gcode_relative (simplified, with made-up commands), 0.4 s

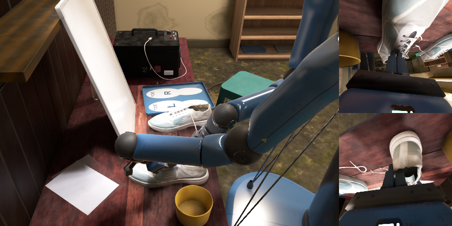R 396 15 58, 42 6 -91, -12 99 1, 8. L 456 82 88, -43 -54 -72, 50 -81 30, 6. Base. Camera 293 772 825, 19 -78 -60, -97 -25 1

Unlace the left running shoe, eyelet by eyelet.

T1 G91 G1 X0.0 Y0.0 Z0.0 A0.0 B0.0 C0.0 S0.0
T2 G91 G1 X0.5 Y0.2 Z-0.7 A0.2 B0.1 C-0.1 S10.3
